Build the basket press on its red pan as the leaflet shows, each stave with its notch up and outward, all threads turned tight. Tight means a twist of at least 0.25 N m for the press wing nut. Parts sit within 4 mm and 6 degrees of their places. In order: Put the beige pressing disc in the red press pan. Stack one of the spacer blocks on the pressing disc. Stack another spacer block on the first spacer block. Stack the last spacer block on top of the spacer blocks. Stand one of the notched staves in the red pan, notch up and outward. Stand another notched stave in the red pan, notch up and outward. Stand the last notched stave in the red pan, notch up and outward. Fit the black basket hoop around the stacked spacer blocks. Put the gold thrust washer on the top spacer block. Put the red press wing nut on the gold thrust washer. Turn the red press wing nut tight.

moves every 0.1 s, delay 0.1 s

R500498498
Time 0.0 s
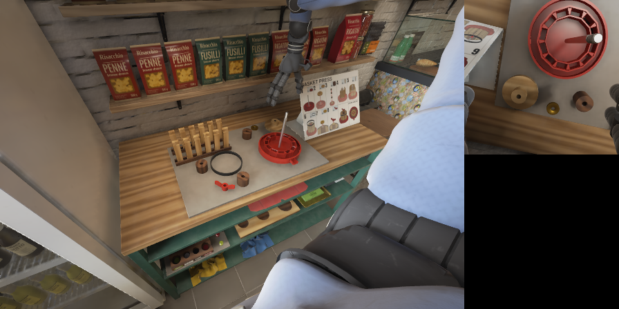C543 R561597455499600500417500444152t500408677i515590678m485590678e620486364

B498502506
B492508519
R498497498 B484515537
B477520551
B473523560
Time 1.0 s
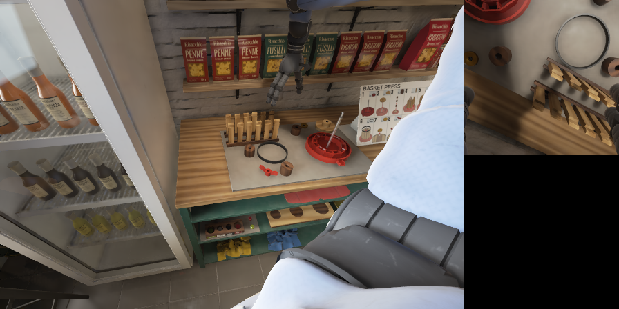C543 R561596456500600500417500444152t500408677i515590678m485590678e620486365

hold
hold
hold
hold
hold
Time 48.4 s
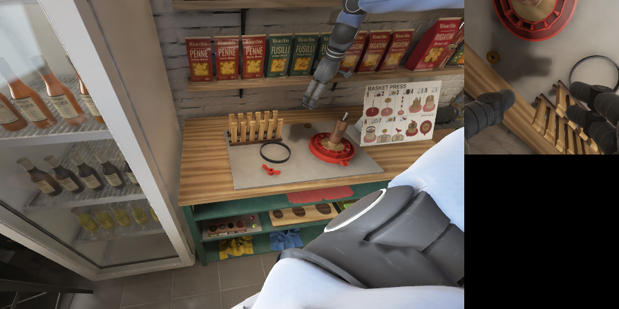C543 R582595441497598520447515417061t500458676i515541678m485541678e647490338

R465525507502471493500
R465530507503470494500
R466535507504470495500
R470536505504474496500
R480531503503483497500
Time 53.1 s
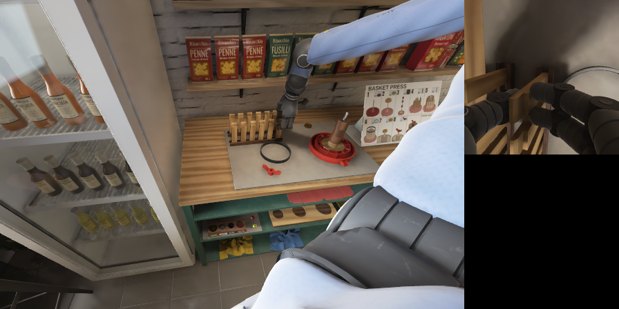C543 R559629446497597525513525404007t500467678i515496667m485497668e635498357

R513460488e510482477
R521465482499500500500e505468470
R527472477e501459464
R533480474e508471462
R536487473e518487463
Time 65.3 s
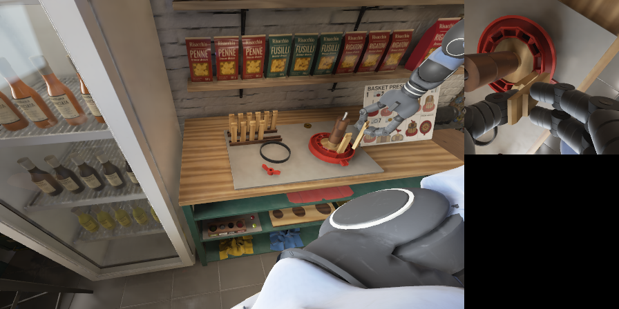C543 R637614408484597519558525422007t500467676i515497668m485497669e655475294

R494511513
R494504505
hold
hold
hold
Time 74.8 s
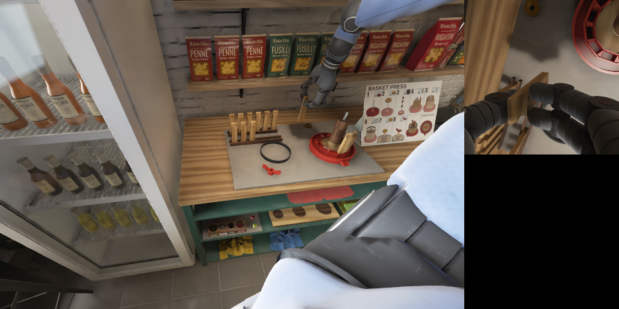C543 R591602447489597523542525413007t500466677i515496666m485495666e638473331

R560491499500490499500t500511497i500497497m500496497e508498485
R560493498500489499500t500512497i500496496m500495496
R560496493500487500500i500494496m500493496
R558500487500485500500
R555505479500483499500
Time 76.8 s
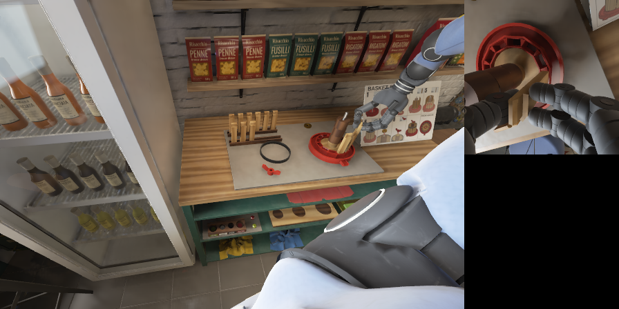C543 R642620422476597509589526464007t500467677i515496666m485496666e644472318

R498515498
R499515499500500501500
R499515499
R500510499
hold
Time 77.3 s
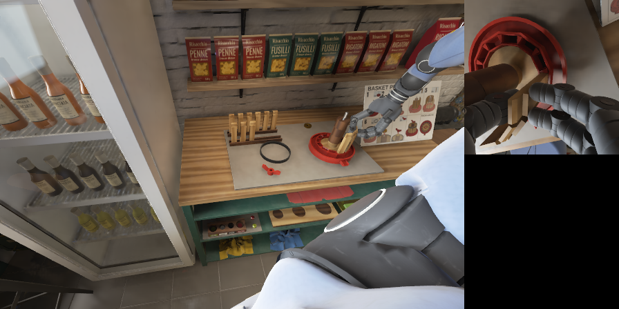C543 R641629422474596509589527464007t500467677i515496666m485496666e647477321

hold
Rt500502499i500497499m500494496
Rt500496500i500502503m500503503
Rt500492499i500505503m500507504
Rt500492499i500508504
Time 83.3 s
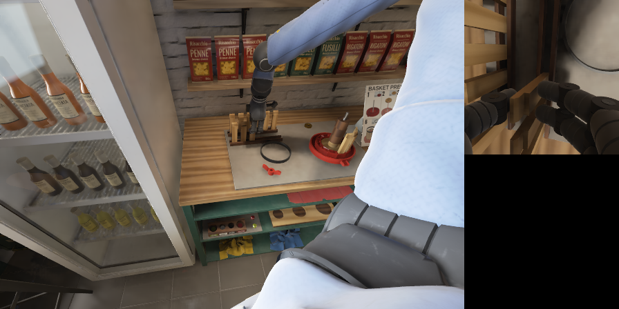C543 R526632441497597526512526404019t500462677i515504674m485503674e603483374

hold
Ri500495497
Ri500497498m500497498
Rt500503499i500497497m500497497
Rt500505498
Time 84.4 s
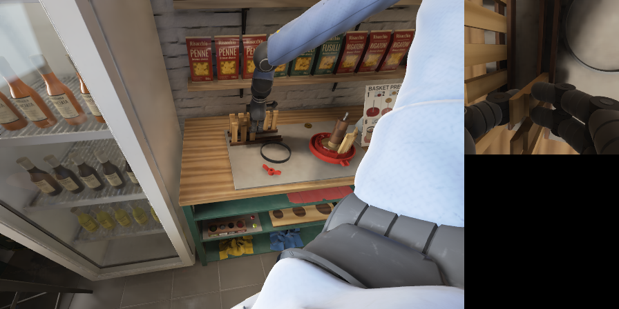C543 R526632441497597526512526404007t500468677i515497669m485498669e603483374

R500487499
R501475499
R507469499500497500500
R517470500500494500500
R531472503500491500500
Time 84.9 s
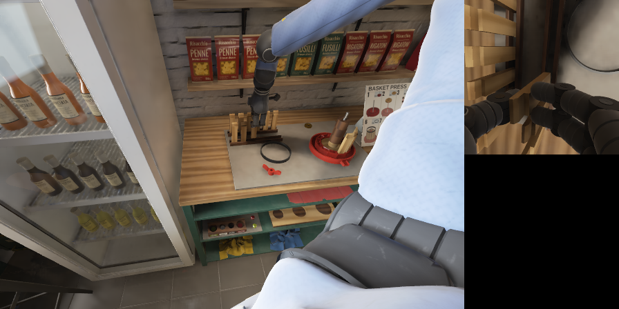C543 R529621442496596526516526405007t500468677i515497669m485498669e609479367

R541475505499488500500
R547478505499486500500e530492469
R551479506500485499500e521484467
R553478506500484499500e524490468
R557480506500483499500e527498471
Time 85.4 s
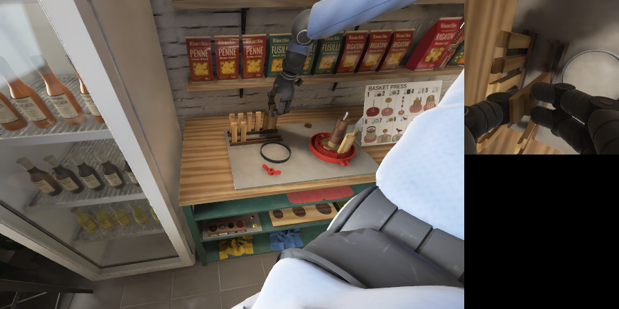C543 R554610445489597523541526412007t500468677i515497669m485498669e626474349

R560483507500482500500e524499473
R561486507500482499500
R561488507500481499500e517504483
R561491506499481499500e515507488
R561495504499481499500
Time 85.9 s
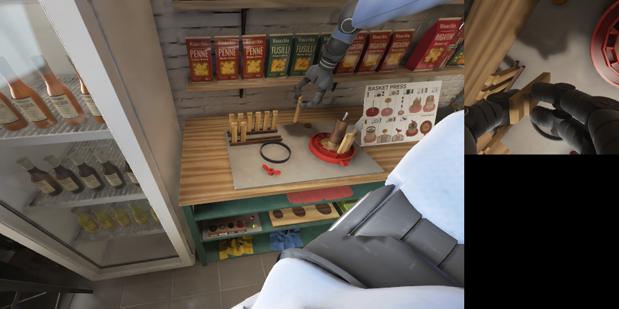C543 R587604449481597518568526432007t500468677i515497669m485498669e637474336

R561497501500480499500
R561499496500478499500
R560502491500477499500
R560505488500477499500
R559507485500476499500
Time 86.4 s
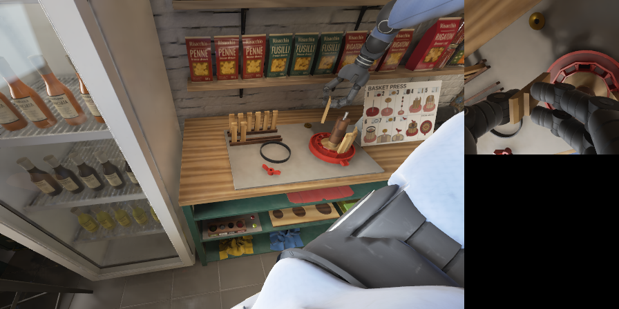C543 R620605447476597509590525465007t500468677i515497669m485498669e636472332

R557508482500475499500
R555510480500475499500
R546513480500477499500
R531516482500481499500e490505519
R513517486500487499500e492506517
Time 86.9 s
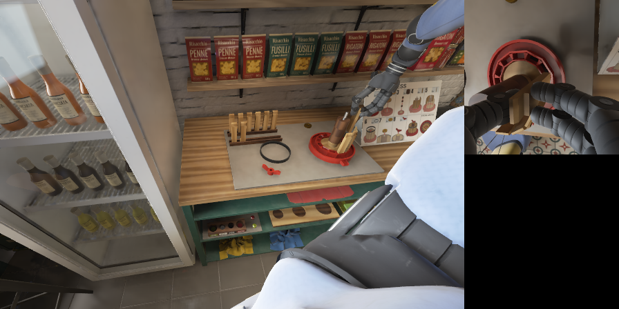C543 R646613437475597498597525506007t500468677i515497669m485498669e631470337

R496516490500493499500
R490512494
R493505497
hold
hold
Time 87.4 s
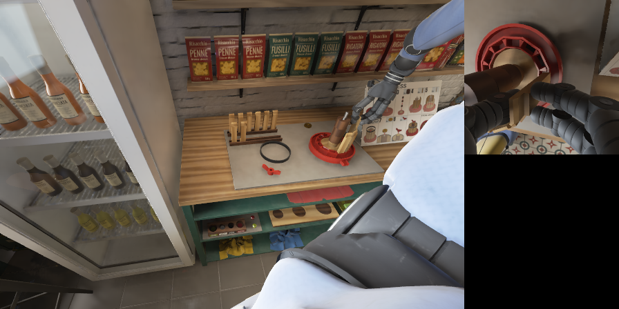C543 R644618434476597497596524512007t500468677i515497669m485498669e630471339

R498501496500502503500
R496505494501504505500
R497509494501503504500
R498510496500502502500
R498511499500501501500
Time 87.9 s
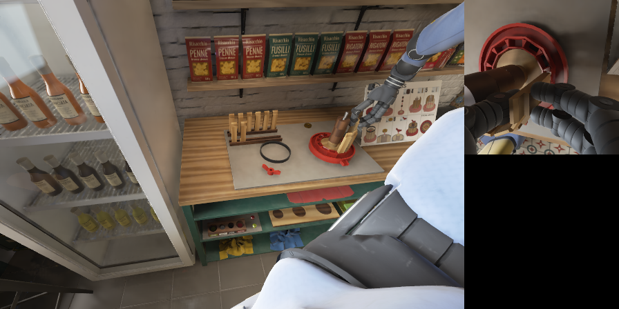C543 R643622433471596498595529508007t500468677i515497669m485498669e635475337

R499512499
R500512498
R500510498t500500499i500497497m500496497
R500505499t500500498m500495496
Ri500496497m500494496
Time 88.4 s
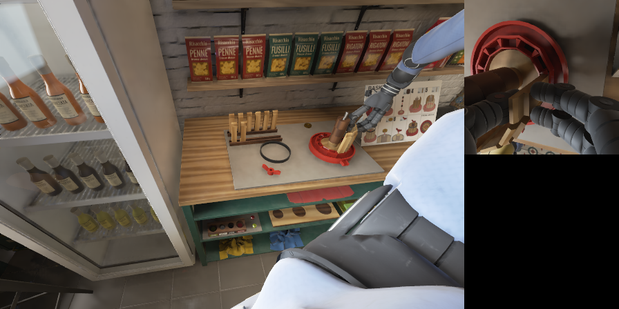C543 R643629433470596498595530508008t500466677i515496667m485497668e637478339

R499498499t500503498i500496496m500493495
Rt500506498i500495496m500493495
Rt500501499i500503503m500501502
Rt500500499i500505504m500503503
Rt500498500i500508505m500505504
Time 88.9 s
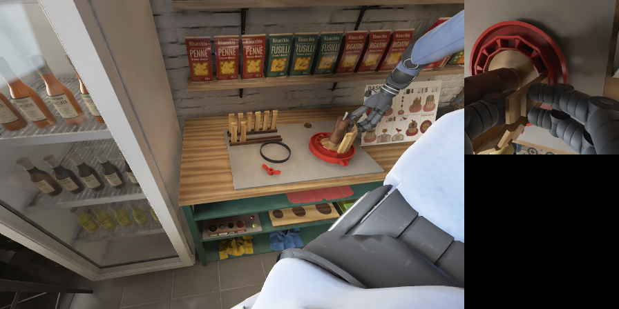C543 R643629433471596498595529508010t500464676i515497668m485497668e637478339

Rt500496501i500508504m500507504
Rt500496502i500504503m500507504
Ri500501502m500504503
Rt500499501m500500501
Rt500502500i500500502
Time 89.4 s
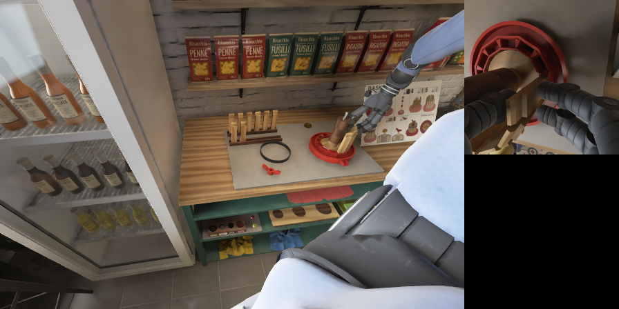C543 R643629433470596498595530508020t500461677i515503673m485503673e637478339

Ri500500501m500498499
Rt500501499
hold
Rm500500501
hold
R500496498
R499487498
R499474499m500501500
R498460499
R495451498500501500500i500501500
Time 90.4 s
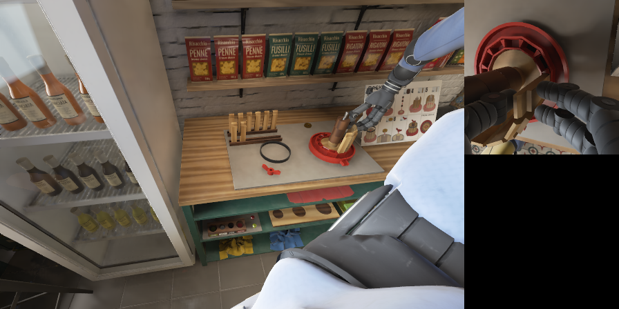C543 R642622433471596499595529508019t500462676i515503673m485503674e635473335

R487447499500504500500
R478448500500508500500
R467458501500512500500e500487483
R456470502499516500500e505494484
R448482503499519500500
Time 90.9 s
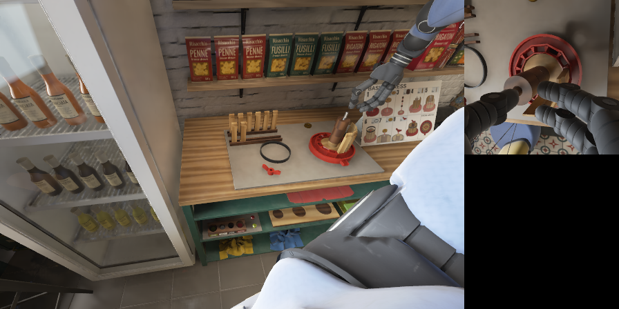C543 R631597434471596503596529494020t500462676i515504674m485504674e632461324

R443489504500521500500
R440493504500521500500
R440494502500521500500
R440497502500521500500
R440499502500521500500
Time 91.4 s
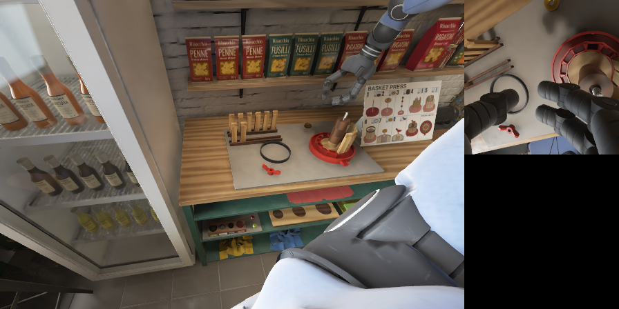C543 R600593437476596513586527458020t500462676i515504674m485504674e634462321

R440502501500520500500
R440504500500519500500
R440507500499519500500
R441510500499519500500
R442513500500519500500e479506535
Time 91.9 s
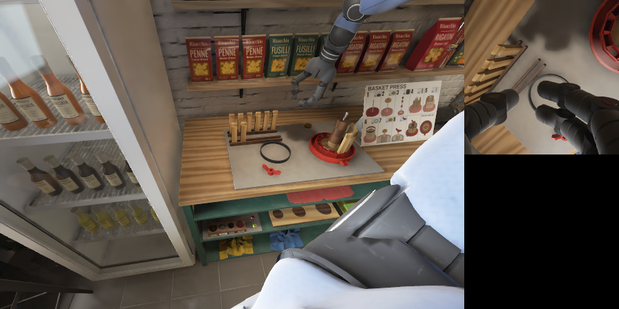C543 R568596439483597519565526429020t500462676i515504674m485504674e629465334

R442514499500519500500
R444515499500517500500e475510539
R447516499500516501500e481520541
R450517500500516501500e478519541
R452517500500516501500
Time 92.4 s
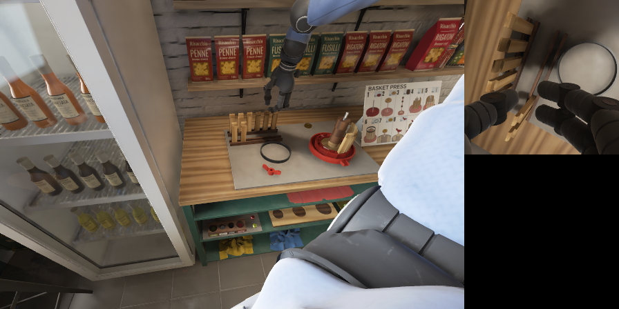C543 R539605439491597523538524411020t500462676i515504674m485504674e615469354

R451519499500515500500
R452522499500515500500
R461524499500512501500
R477523499501507501500
R491516499501503501500
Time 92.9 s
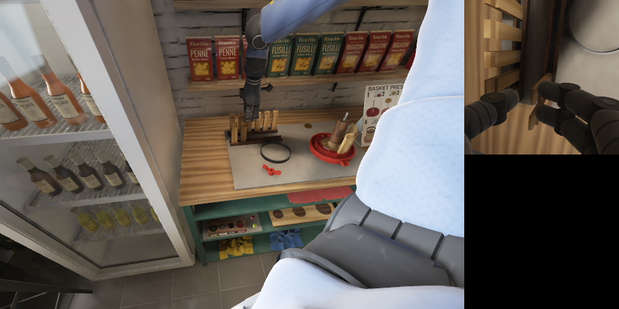C543 R516617440497597523514524404020t500462676i515504674m485504674e593471371

R498506498
R500500498
hold
hold
R500510498501500500500
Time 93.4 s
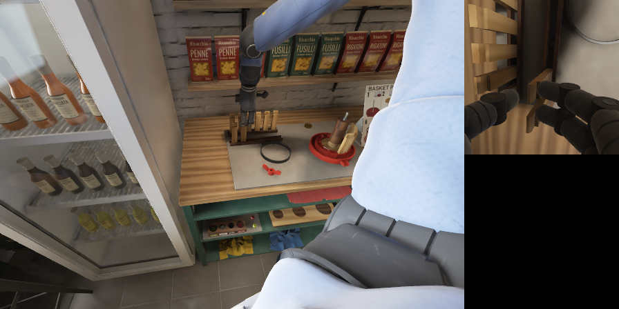C543 R514621440497597524512524404020t500462676i515504674m485504674e592472372

R500521497
R500526498501500500500
R500523499
R500514498
hold
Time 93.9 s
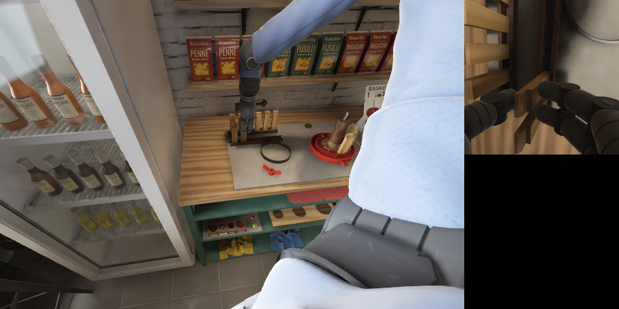C543 R514632439497597525512525404020t500462676i515504674m485504674e590478377

hold
hold
Rt500506500i500493496m500495496
hold
Rm500495496
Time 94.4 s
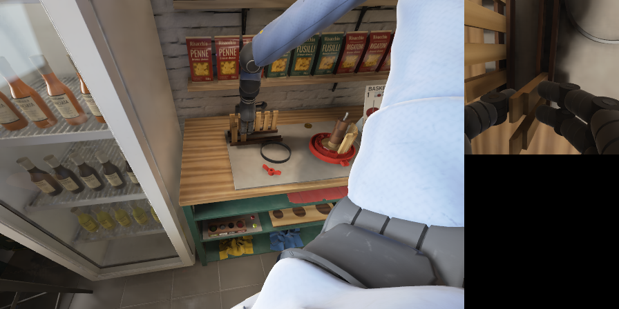C543 R514632439497597525512526404015t500464676i515501672m485501672e590478377

Ri500496497m500496497
Rt500503500m500495496
Rt500505500i500496497m500493496
Rt500507499i500495496m500492495
Rt500509499
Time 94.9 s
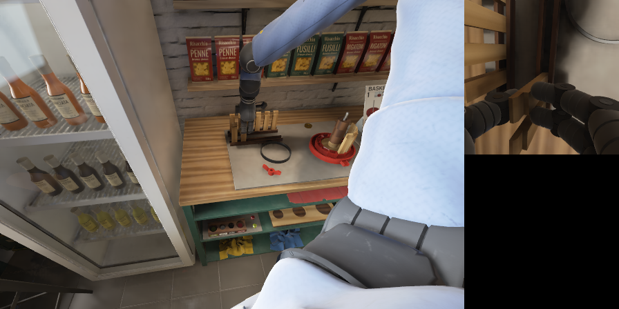C543 R514632439497597525512526404008t500467677i515497669m485497668e590478377

Rt500510498i500495496m500493495
Rt500511497i500494496
hold
hold
R500487499
R501475499500501500500
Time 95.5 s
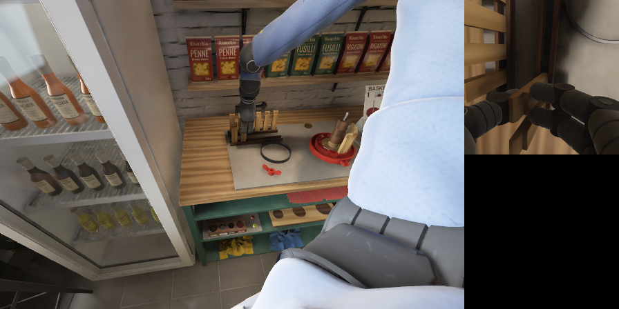C543 R514632439497597525512525404007t500467677i515496667m485497668e591477376

R506468499500506500500
R514469500500514500500
R526472503500525500500
R537476506500534500500
R542481507500538499500
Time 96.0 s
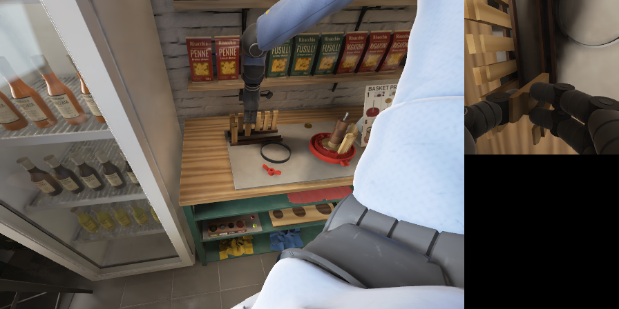C543 R523617441503597525486525404007t500467677i515496667m485497668e597472369

R543484507500539499500
R543486507501540499500
R544487507500540499500
R545489506500540499500
R545490507500540499500
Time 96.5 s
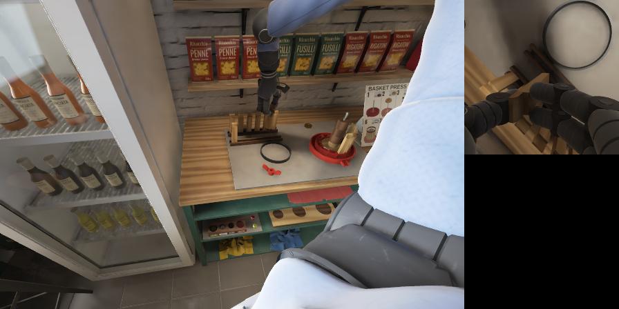C543 R547610445519597516425524438007t500467677i515496667m485497668e602473366

R544491508500540499500
R544491508500540499500
R545493507500540499500e504511506
R546494507500540499500e495502504
R546496508500540499500e495502505
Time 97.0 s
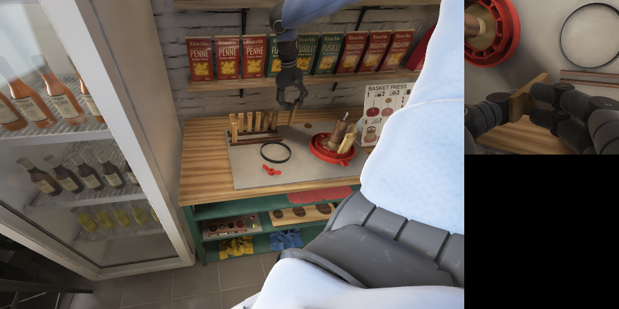C543 R571607448524597498403524505007t500467677i515496667m485497668e606476366

R544496507501539499500e494502506
R545498505501539499500e499507506
R544498504500539499500e499507506
R544500503500539499500e500509507
R543500502501539499500e503510506
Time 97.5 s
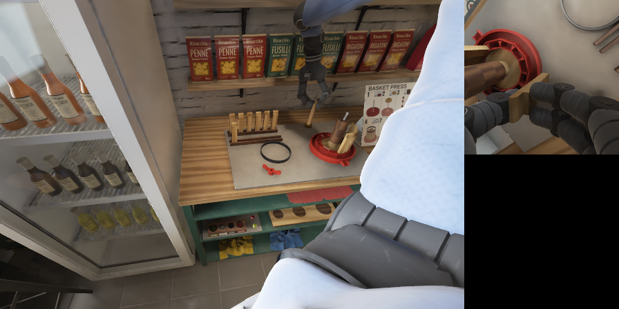C543 R596606452516597482433525570007t500467677i515496667m485497668e607477367

R542501500501538499500e510514504
R542501499501538499500e513516504
R542503498501539499500e517518503
R542503497501539499500e519518500
R541503496500539500500e522520498
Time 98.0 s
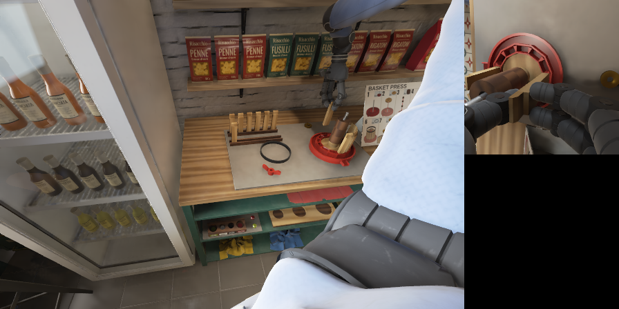C543 R618608452501597476497524597007t500467677i515496667m485497668e616484365

R540503495500539500500e525521495
R539505493501539499500e533526491
R537507492501538499500e539532486
R528510490501533500500e536529485
R518513487500527500500e528520485
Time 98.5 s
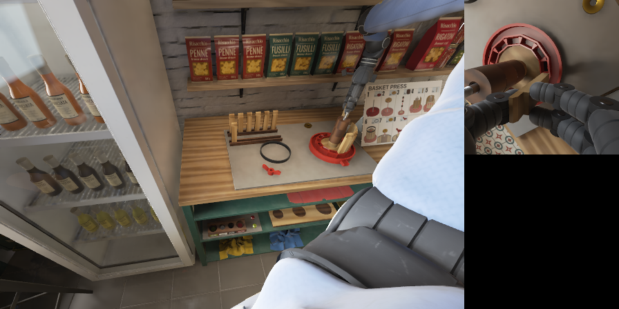C543 R639612450484597482562524574007t500467677i515496667m485497668e635495356

R504513486500517499500e519513489
R494512487500508499500
R493507492500503499500
hold
hold
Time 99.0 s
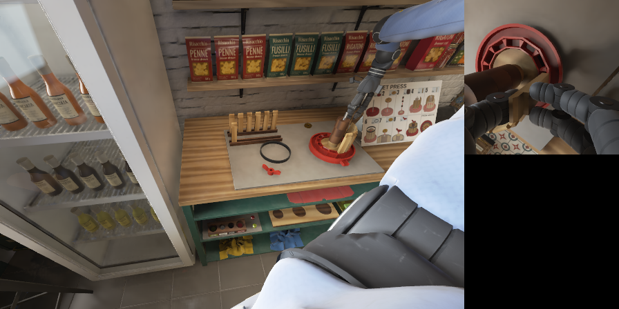C543 R639619445481597485578524558007t500467677i515496667m485497668e643499350

hold
hold
R499498497
R499498497
hold
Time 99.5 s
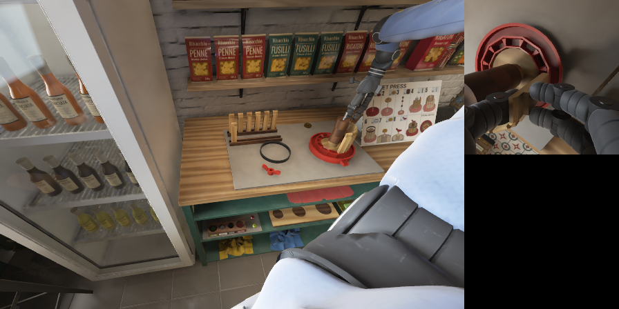C543 R639619445481597485577524559007t500467677i515496667m485497668e643499349

hold
R500503495500501503500
R499508492501502505500
R500513493501502504500
R499515496500501502500
